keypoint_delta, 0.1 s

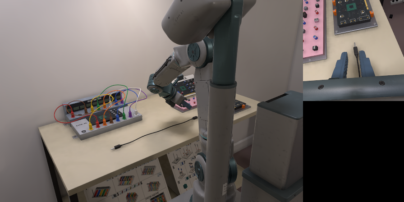R 148 485 1079, 64 66 39, 47 6 -88, 22. Base. Camera 570, -2 39 92, 100 5 0

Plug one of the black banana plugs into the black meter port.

R511530500507485509513479512
